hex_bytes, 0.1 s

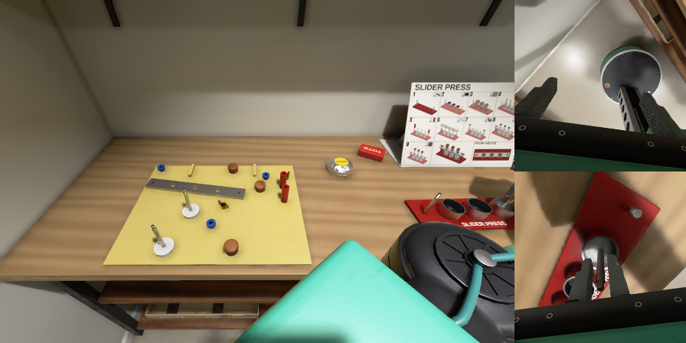R 721 444 399, 0 100 1, 65 0 -76, 19. L -461 201 -59, 0 100 0, 80 1 61, 110. Base. Head -37 42. Camera 530, 0 66 75, 100 0 0

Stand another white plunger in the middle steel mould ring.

80380172D800800800D30800800800800800800000800800800800800
